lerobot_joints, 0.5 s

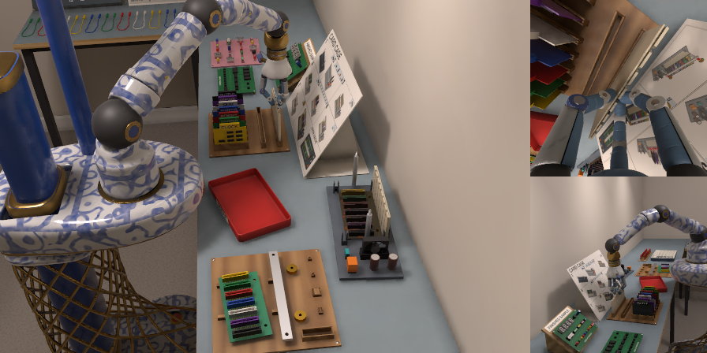R joints -48 58 -1 62 -1 63 48, 461 432 98, -2 -6 -100, 100 0 -2, 4, tips 0 -12 147, 6 6 145, -6 6 145. Torso joints 576. Base. Camera 320 -1063 1003, 5 78 -63, 100 -9 -3
{"j1.pos": -48.1, "j2.pos": 57.9, "j3.pos": -0.8, "j4.pos": 61.9, "j5.pos": -0.8, "j6.pos": 63.4, "j7.pos": 48.3, "grip.pos": 3, "thumb_x.pos": 0.0, "thumb_y.pos": -12.5, "thumb_z.pos": 146.6, "index_x.pos": 6.3, "index_y.pos": 6.2, "index_z.pos": 144.6, "middle_x.pos": -6.4, "middle_y.pos": 6.2, "middle_z.pos": 144.5, "t1.pos": 576.1, "forward.pos": 0.0, "left.pos": 0.0, "turn_left.pos": 0.0}

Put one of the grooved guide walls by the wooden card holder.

{"j1.pos": -47.0, "j2.pos": 56.0, "j3.pos": -0.1, "j4.pos": 67.9, "j5.pos": -0.3, "j6.pos": 56.9, "j7.pos": 47.1, "grip.pos": 0, "thumb_x.pos": 0.0, "thumb_y.pos": -2.1, "thumb_z.pos": 141.5, "index_x.pos": -0.8, "index_y.pos": -1.6, "index_z.pos": 139.6, "middle_x.pos": 0.5, "middle_y.pos": -0.5, "middle_z.pos": 139.9, "t1.pos": 576.2, "forward.pos": 0.0, "left.pos": 0.0, "turn_left.pos": 0.0}
